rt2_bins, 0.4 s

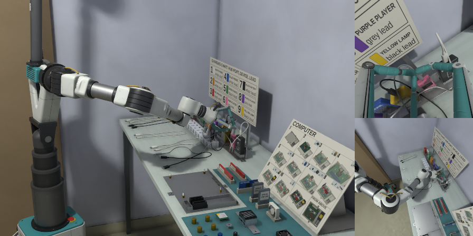R 789 -547 119, 82 -37 -44, -55 -27 -79, 1, tips 0 -2 167, 9 5 168, -7 4 166. Base. Camera -619 -1906 796, 57 76 -31, 80 -60 1

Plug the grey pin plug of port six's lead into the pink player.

0 127 128 121 128 128 127 255 128 128 128 128 128 128 128 128 128 128 128 128
